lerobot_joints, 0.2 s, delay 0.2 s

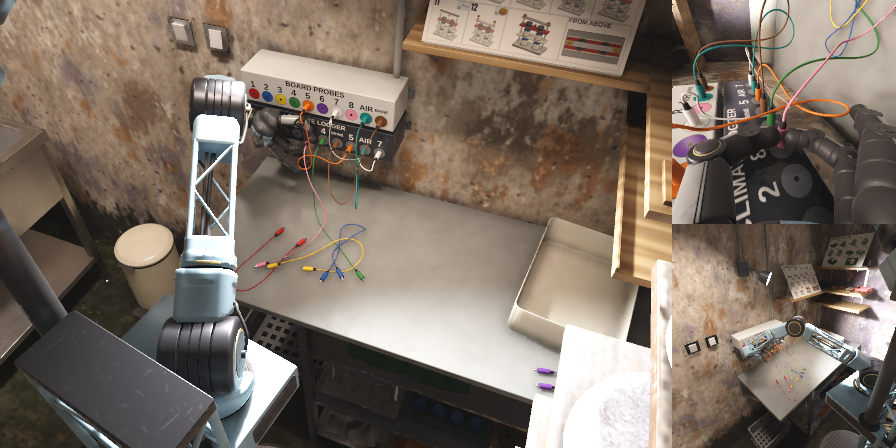R joints -31 59 14 70 -73 92 -43, 820 286 239, 38 -83 -40, -9 40 -91, 4, tips 0 -16 158, 30 95 177, 0 11 160, -30 95 176. Torso joints 596. Base. Camera -249 -486 1239, 59 37 -72, 52 -85 -2
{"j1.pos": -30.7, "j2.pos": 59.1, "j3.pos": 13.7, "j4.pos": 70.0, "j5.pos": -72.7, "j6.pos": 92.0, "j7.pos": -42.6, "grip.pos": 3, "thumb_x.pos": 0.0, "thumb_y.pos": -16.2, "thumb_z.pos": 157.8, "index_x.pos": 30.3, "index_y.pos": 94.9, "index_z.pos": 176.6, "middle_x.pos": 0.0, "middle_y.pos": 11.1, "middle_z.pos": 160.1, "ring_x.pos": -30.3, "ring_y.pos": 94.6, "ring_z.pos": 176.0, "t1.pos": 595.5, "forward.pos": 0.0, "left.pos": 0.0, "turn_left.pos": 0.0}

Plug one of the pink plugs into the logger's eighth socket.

{"j1.pos": -30.8, "j2.pos": 58.9, "j3.pos": 13.7, "j4.pos": 70.3, "j5.pos": -72.7, "j6.pos": 92.0, "j7.pos": -42.5, "grip.pos": 0, "thumb_x.pos": 0.0, "thumb_y.pos": -2.2, "thumb_z.pos": 148.8, "index_x.pos": 30.3, "index_y.pos": 94.8, "index_z.pos": 176.6, "middle_x.pos": 0.0, "middle_y.pos": -11.9, "middle_z.pos": 145.1, "ring_x.pos": -30.3, "ring_y.pos": 94.5, "ring_z.pos": 176.0, "t1.pos": 595.5, "forward.pos": 0.0, "left.pos": 0.0, "turn_left.pos": 0.0}
